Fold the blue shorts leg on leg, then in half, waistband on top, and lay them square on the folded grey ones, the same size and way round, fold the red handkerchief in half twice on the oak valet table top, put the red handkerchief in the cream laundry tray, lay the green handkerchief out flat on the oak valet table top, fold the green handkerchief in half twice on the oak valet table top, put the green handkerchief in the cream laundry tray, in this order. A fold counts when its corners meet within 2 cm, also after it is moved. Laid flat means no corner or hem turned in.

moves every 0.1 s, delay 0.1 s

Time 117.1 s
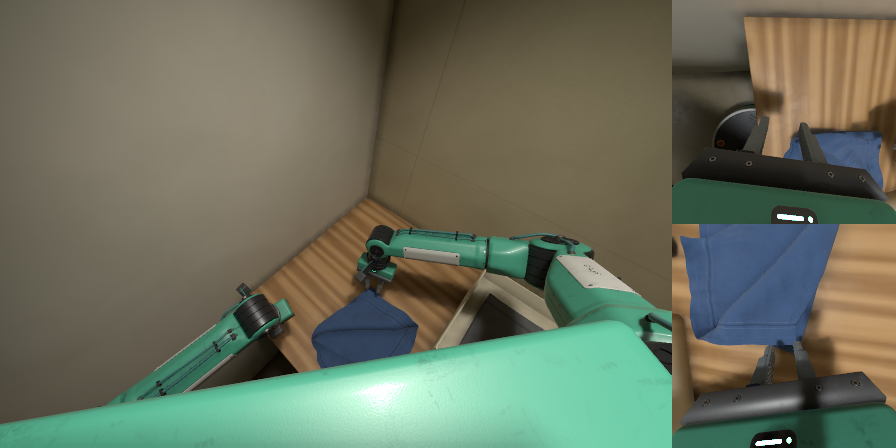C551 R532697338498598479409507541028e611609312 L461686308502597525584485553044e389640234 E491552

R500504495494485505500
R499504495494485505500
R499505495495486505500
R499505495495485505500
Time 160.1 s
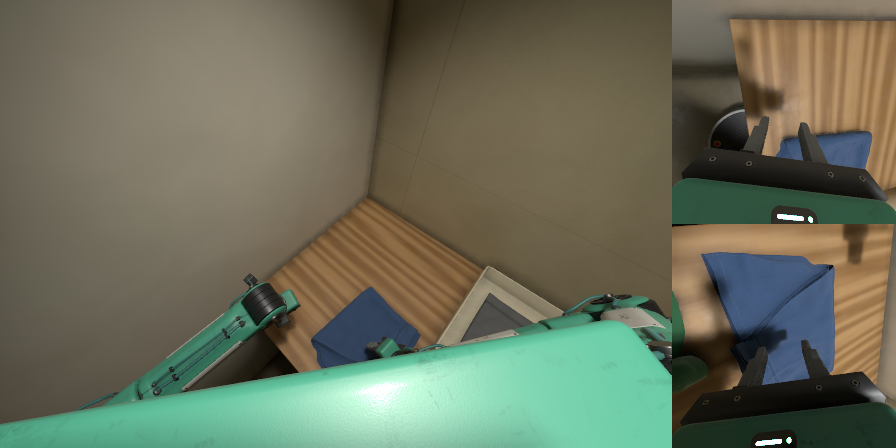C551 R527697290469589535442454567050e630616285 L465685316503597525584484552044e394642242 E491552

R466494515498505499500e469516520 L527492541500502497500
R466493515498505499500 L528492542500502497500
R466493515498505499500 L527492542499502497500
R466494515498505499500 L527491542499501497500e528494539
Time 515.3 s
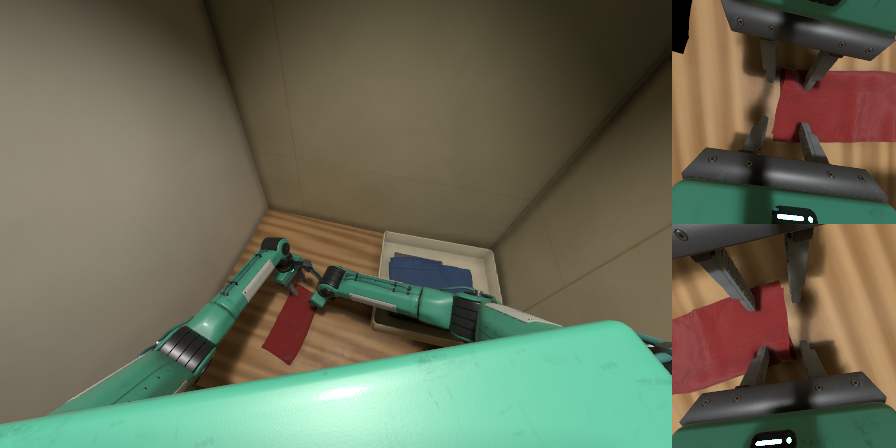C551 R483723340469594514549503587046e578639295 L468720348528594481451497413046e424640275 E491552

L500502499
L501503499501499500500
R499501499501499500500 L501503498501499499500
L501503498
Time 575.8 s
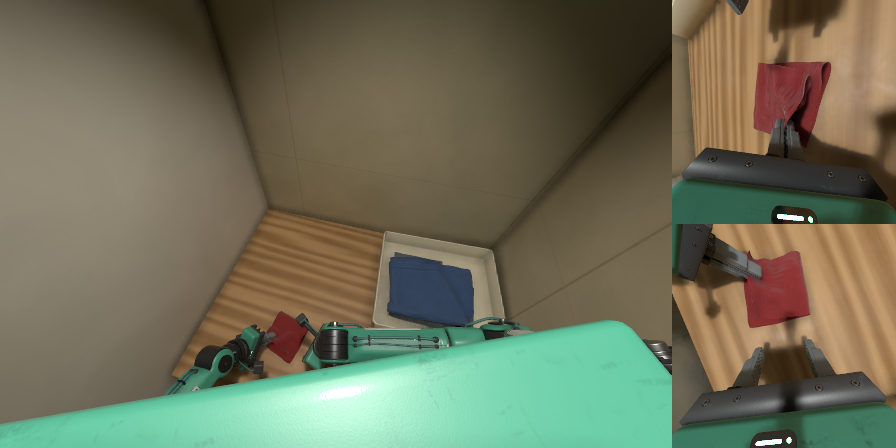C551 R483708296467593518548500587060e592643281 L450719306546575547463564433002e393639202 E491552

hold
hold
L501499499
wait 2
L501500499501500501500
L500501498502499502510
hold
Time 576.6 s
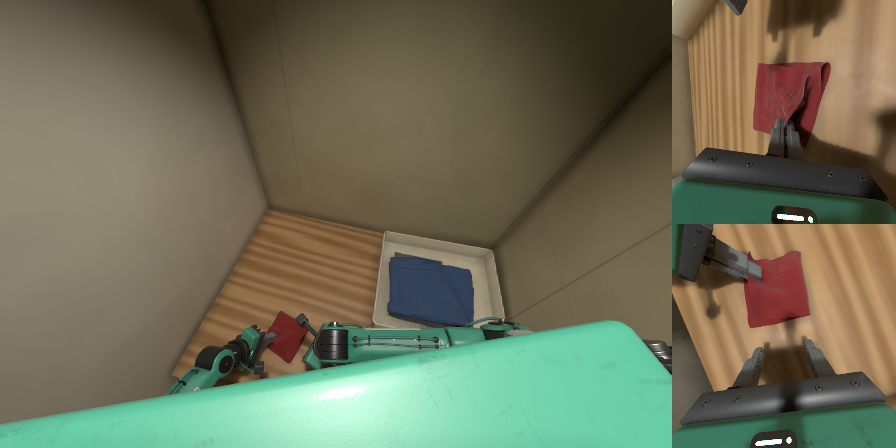C551 R483708296467593518548500587060e592643281 L450720306546575547463564433004e394639202 E491552

hold
hold
L500499500500500500512
L501498501
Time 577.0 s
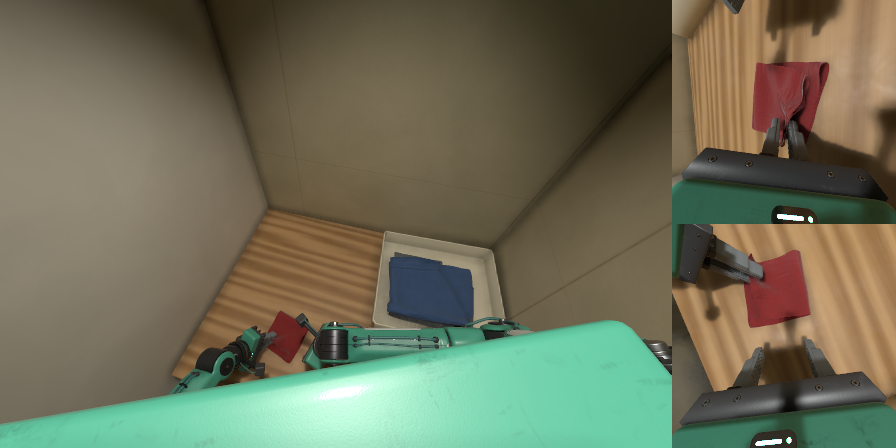C551 R483708296467593518548500587060e592643281 L450720306545575548463565434022e395640201 E491552

L502497502500500500508
L503496503
L503496503
L503495504e505503501
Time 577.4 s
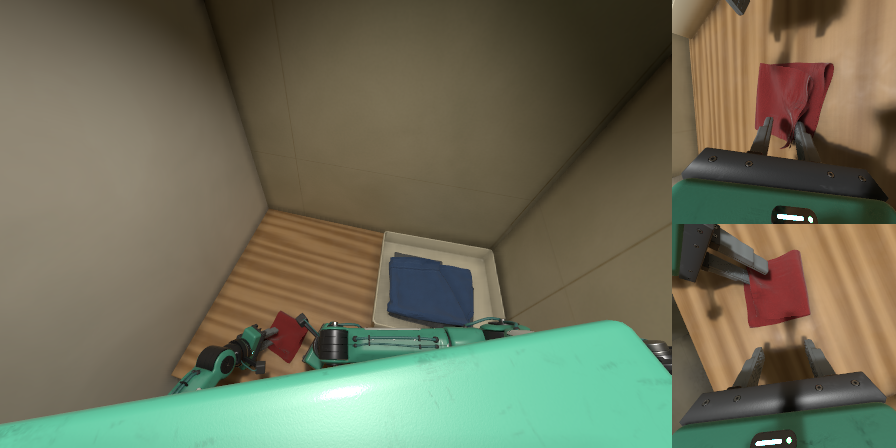C551 R483708296467593518548500587060e592643281 L451718307545575548463565433032e395640202 E491552

L503496503
L502497501
hold
L500498498
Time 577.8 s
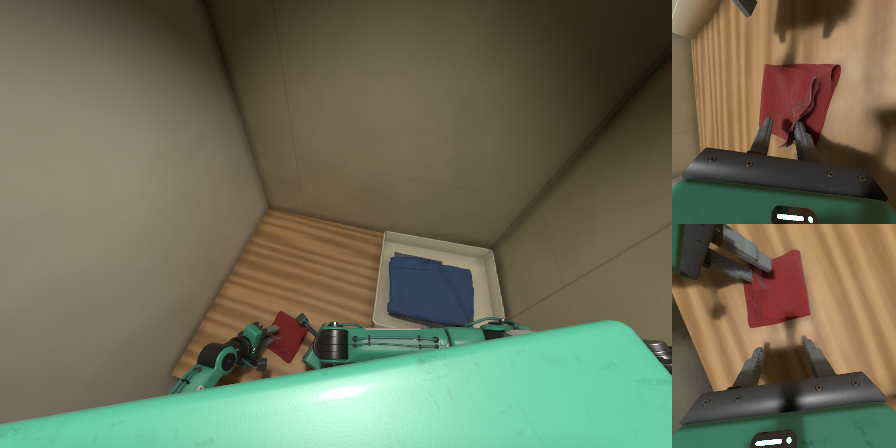C551 R483708296467593518548500587060e592643281 L451717309545575548463565433032e396641202 E491552

L498499495
L497499492
L496499490
L495499489499500501500
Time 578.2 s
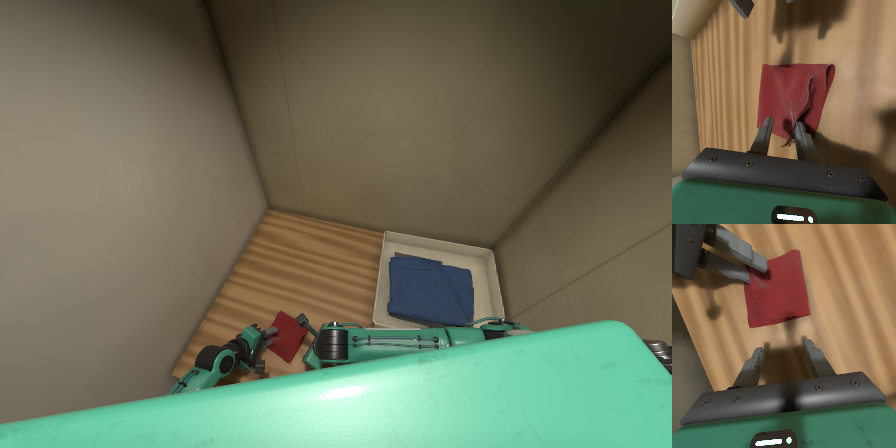C551 R483708296467593518548500587060e592643281 L450717306545575548463565434032e395639200 E491552

L494499488497500502500
L494499488496500502500
L494498489495500502500
L495497490493500504500
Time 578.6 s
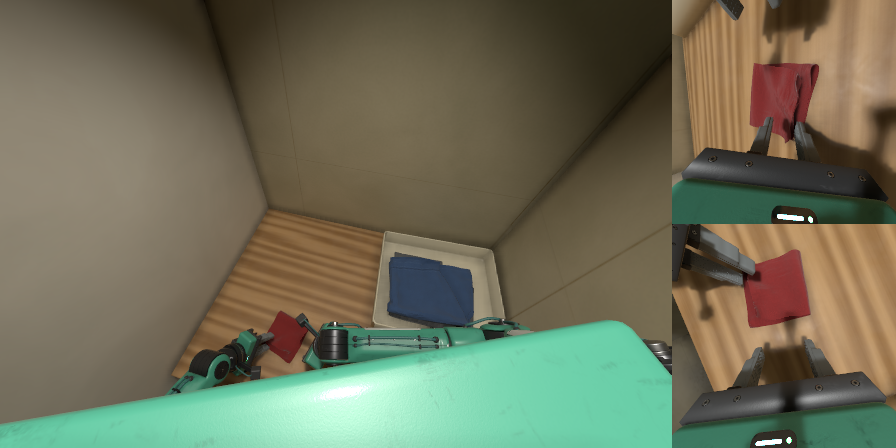C551 R483708296467593518548500587060e592643281 L448717302543578545461561431032e393638198 E491552

L496496490491500505500
L498494492491500505500e505503501
L498493494492500505500e505503502
L499493497494500504500
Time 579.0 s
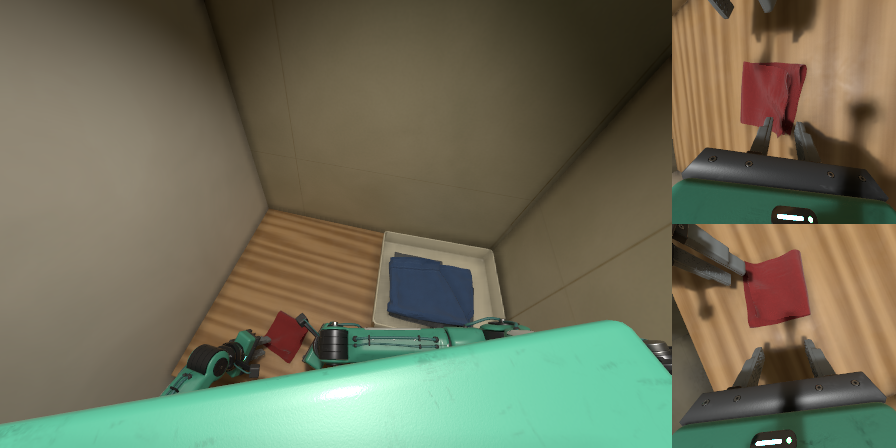C551 R483708296467593518548500587060e592643281 L446715299538586535458550424032e394638197 E491552

L499495498495500503500
hold
L500498499
hold
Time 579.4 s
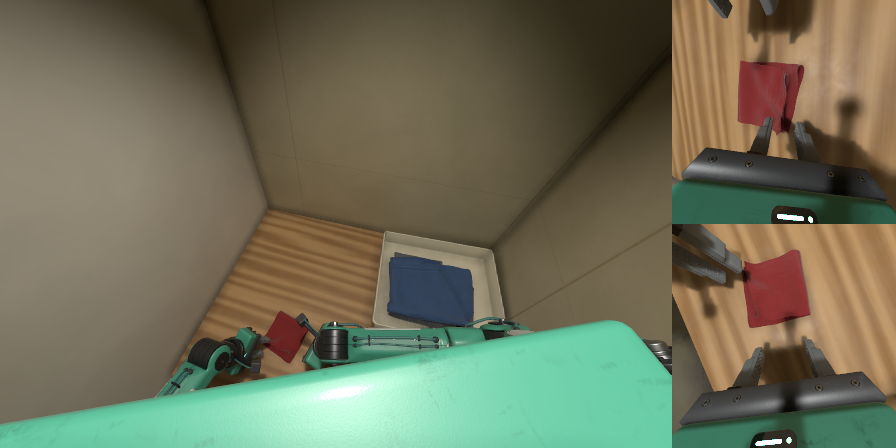C551 R483708296467593518548500587060e592643281 L445714298535589530456544421032e394639198 E491552

hold
L502500501500503502540
L502500503499506503540
L502500505499509504540
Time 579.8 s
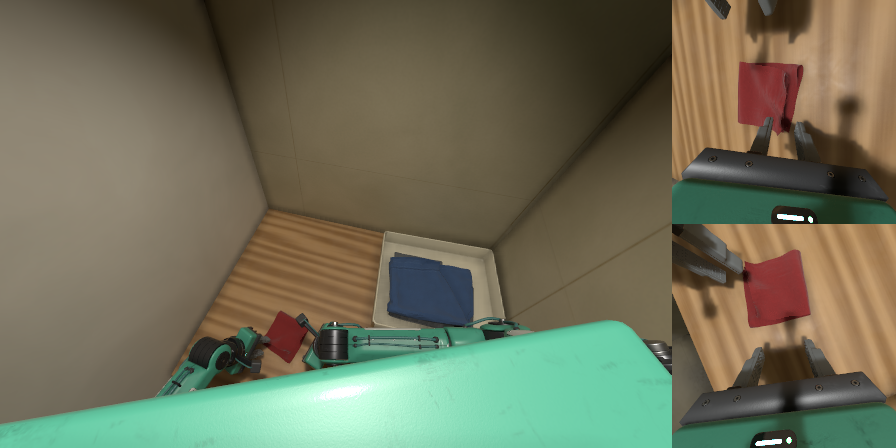C551 R483708296467593518548500587060e592643281 L446714299534590528452542423053e394639201 E491552

L503500505499510505540
L504500506499511507528
L505499506498512507500
L505500505498513507500
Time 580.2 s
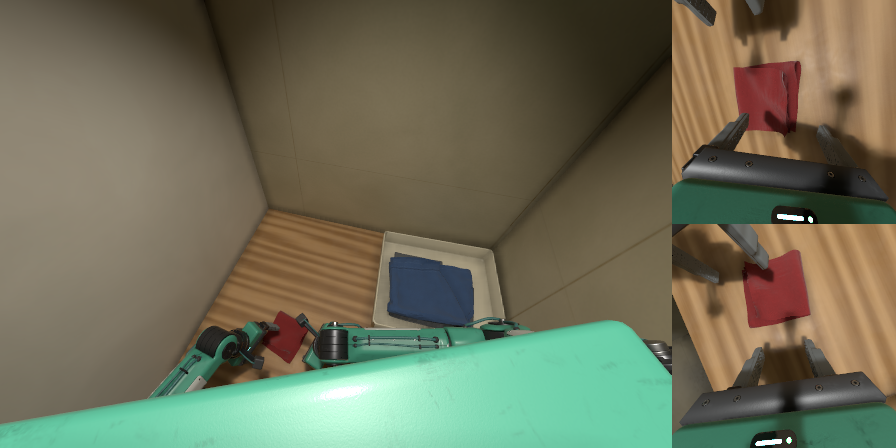C551 R483708296467593518548500587060e592643281 L447714301530593522439537430100e392640206 E491552

L505500505499513507500
L506501505499513507500e503504519
L506501505498512506500
L506501505498512506500
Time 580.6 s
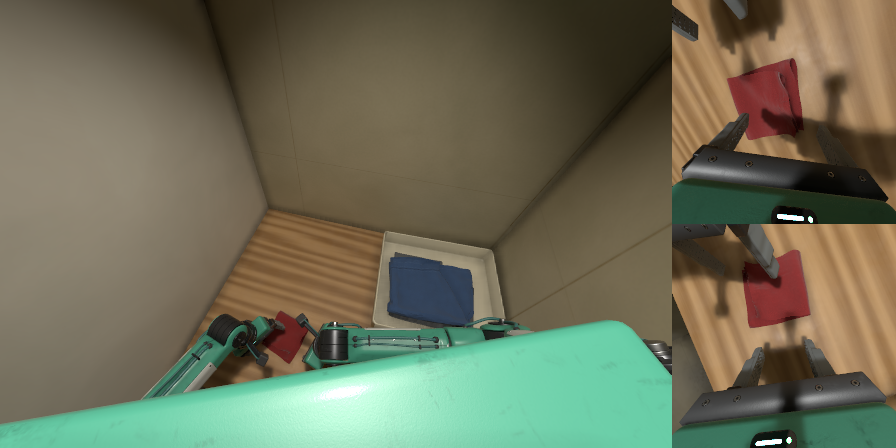C551 R483708296467593518548500587060e592643281 L449715303524596515423528442100e392641215 E491552

L506501504499512507500
L507505504498510507500
L507508504497507507500
L507511503497503506500
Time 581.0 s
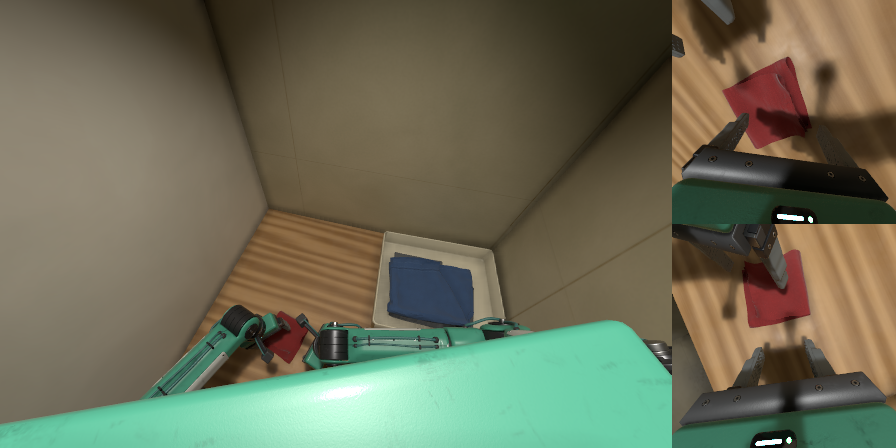C551 R483709296467593518548500587060e592643281 L451717305517598509413519454100e393643223 E491552

L507512502498501505500
L505510501
L505507501
hold
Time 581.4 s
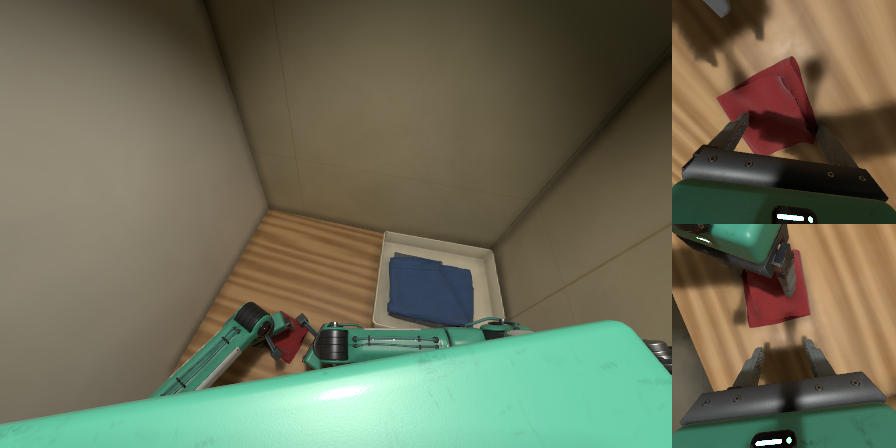C551 R483708296467593518548500587060e592643281 L453722307511599506411513456100e398645228 E491552

hold
hold
L502499500
L503499501
L504499502
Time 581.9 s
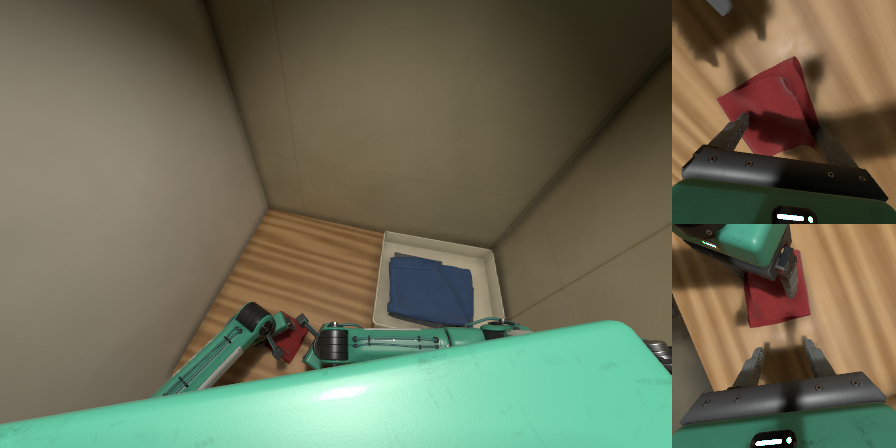C551 R483709296467593518548500587060e592643281 L454722307512599506411513456100e399645228 E491552

L505499502500499500500
L505497502
L504496501
L502494500
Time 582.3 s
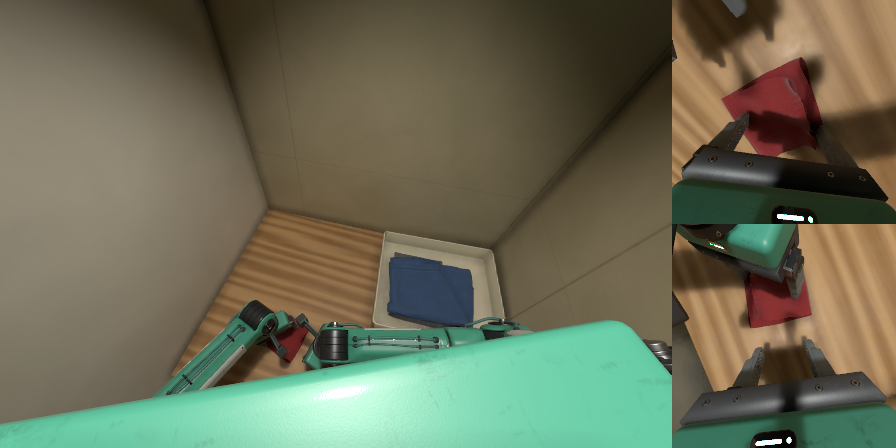C551 R483709296467593518548500587060e592643281 L456721308512599506412513455100e400646229 E491552

L501493500
L501493500
L501493500
L500493499e501501498
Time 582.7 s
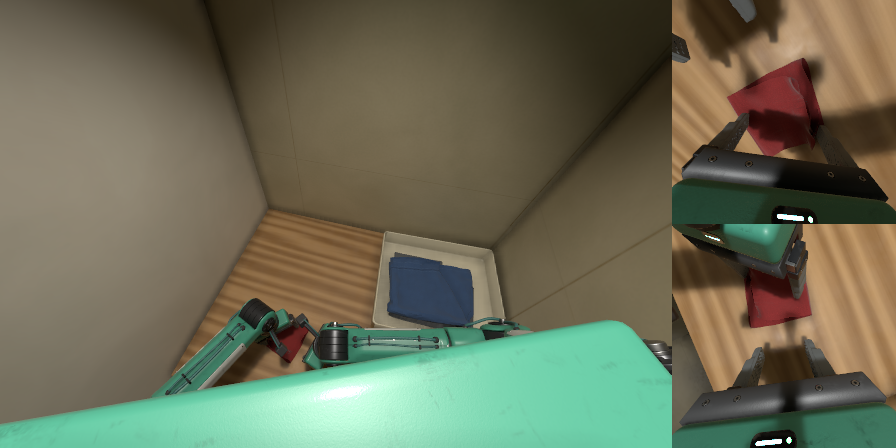C551 R483708296467593518548500587060e592643281 L456719308512599506412513455100e400646229 E491552

L498493498
L497495497
L496496497
L496497496
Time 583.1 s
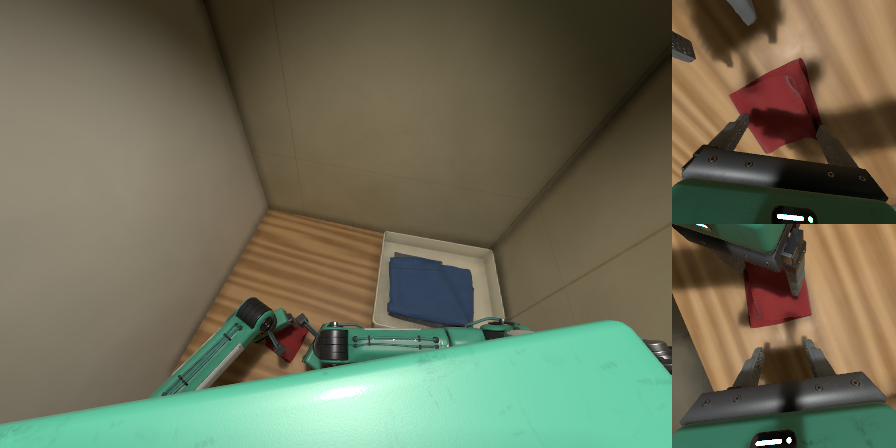C551 R483708296467593518548500587060e592643281 L455716308511599506412513455100e399645228 E491552

L495498496
L495499497
L496499497
L497499497
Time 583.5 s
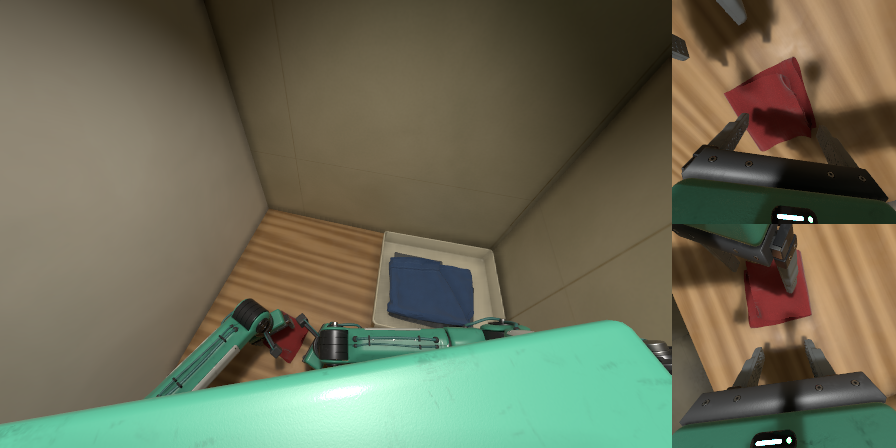C551 R483708296467593518548500587060e592643281 L453716307512599506412513455100e397645227 E491552

L498499497
L497499497500497499500
L495498496500494497496
L492498494500491495500
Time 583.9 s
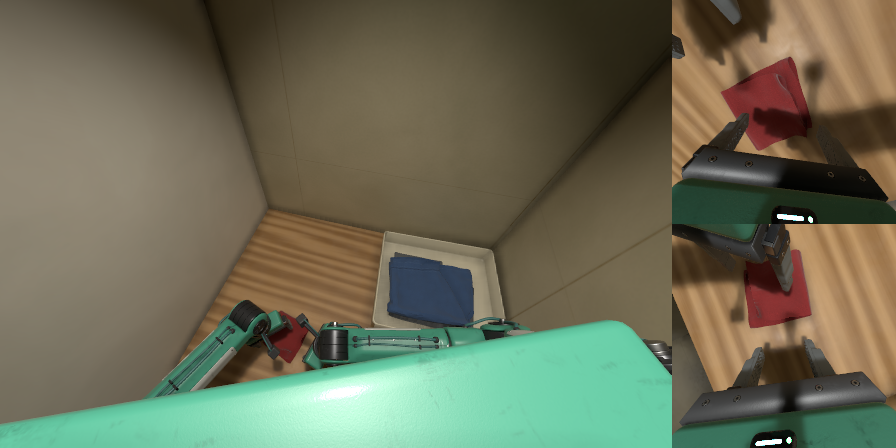C551 R483708296467593518548500587060e592643281 L451716306513599506414515451096e396644225 E491552

L490498493500489494496
L490498492499487494500
L490497492499487494496
L489497492500487494500
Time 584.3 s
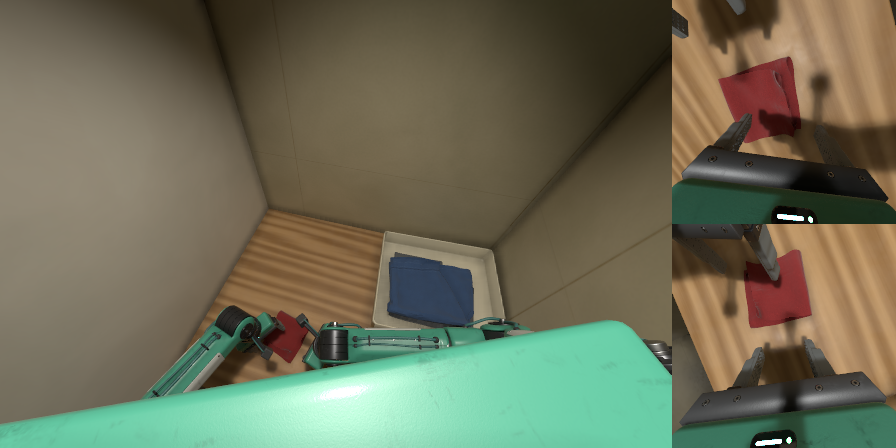C551 R483708296467593518548500587060e592643281 L447715303521597508425521437088e393642218 E491552

L489498492500487494496e498497480
L489498492499486494500
L490497492499486494496
L490497493500488494500
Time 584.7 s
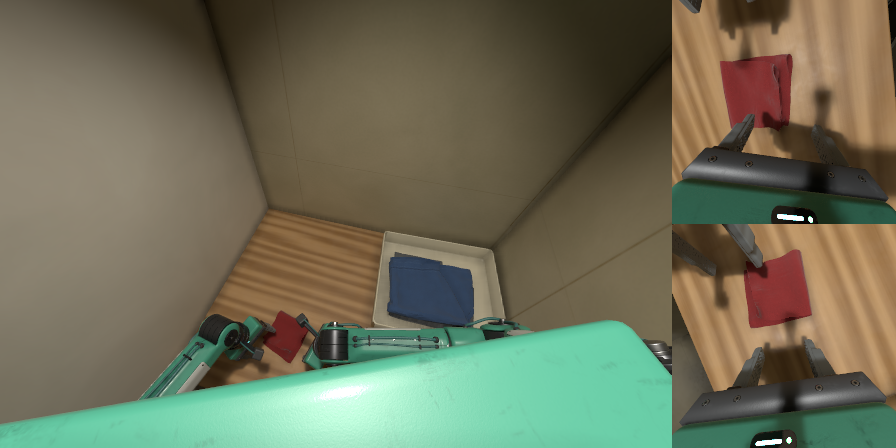C551 R483708296467593518548500587060e592643281 L442714300527595512442526423080e392640210 E491552

L491498493500490495496
L493498495500492496500
L495498496500494498496
L498499498500497499500
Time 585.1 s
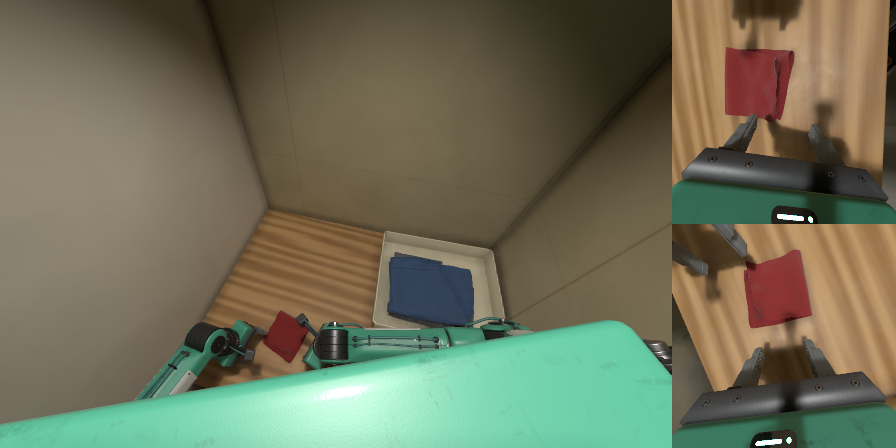C551 R483708296467593518548500587060e592643281 L439713298531594516452530417072e391639206 E491552

L500500499500499500496
L501499500500500500500
L501499499500500500496
hold
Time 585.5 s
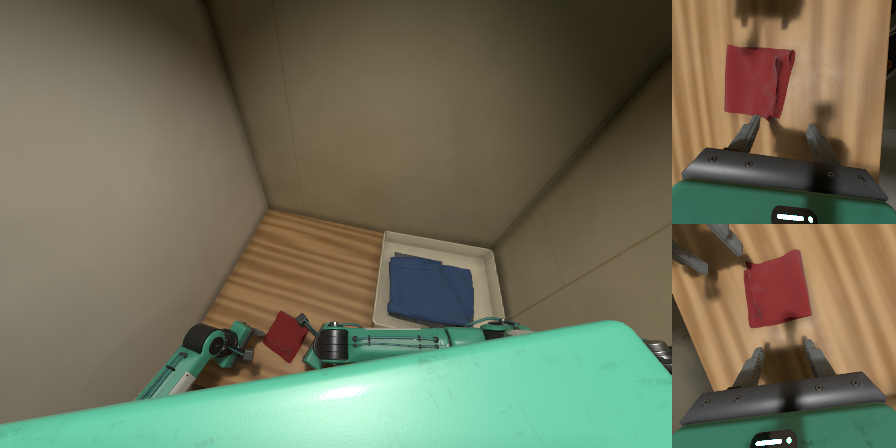C551 R483708296467593518548500587060e592643281 L439713298531594516454530416064e391639205 E491552

L500499499500500500496
hold
L501499499500500500496
L501500499
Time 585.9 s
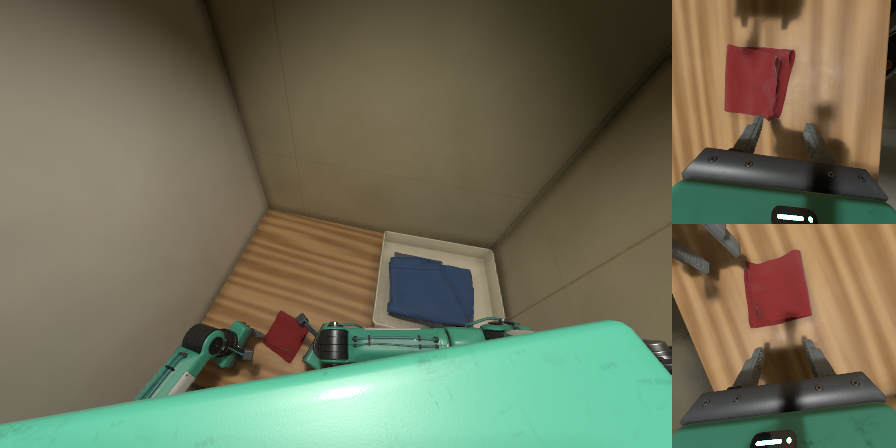C551 R483708296467593518548500587060e592643281 L439713298531594516454530416056e391639205 E491552

L501500499500500500496
hold
L501499499500500500496
hold
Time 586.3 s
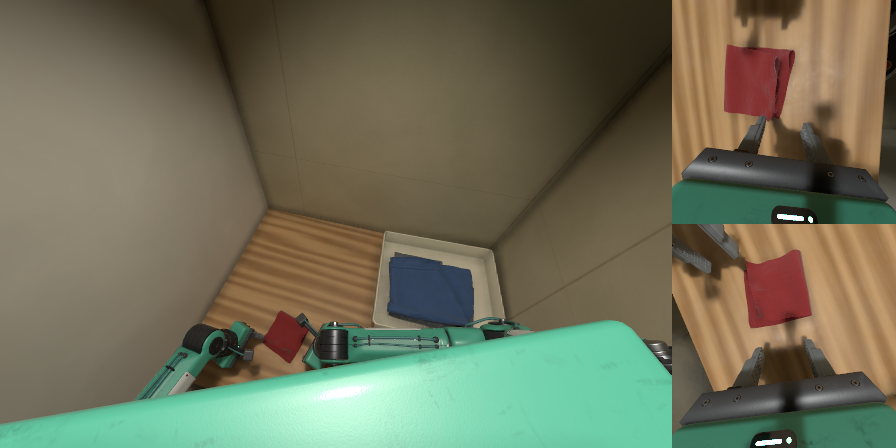C551 R483708296467593518548500587060e592643281 L439714298532594516454530416048e391639205 E491552

L501499500500500500496
hold
L500499499500500500496
hold
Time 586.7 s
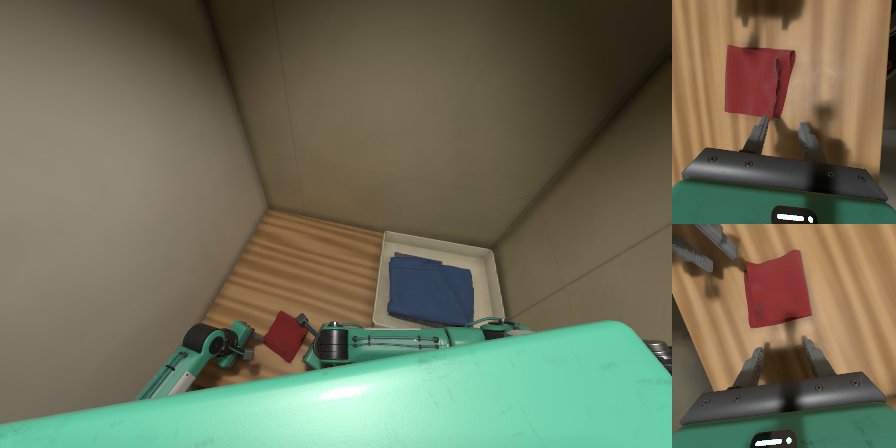C551 R483708296467593518548500587060e592643281 L439714298532594516454530416040e391639205 E491552

L500499499500500500496
hold
L502499501500500502496
L503500504499500503500
